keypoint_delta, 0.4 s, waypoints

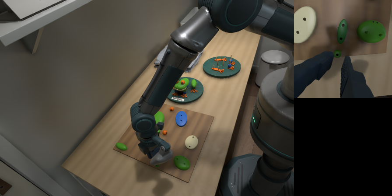R -86 677 386, 3 100 -4, 64 -5 -77, 21. Base. Camera 748, -12 66 74, 98 18 0

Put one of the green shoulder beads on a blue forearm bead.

R500512500496500505504500495 B500500500
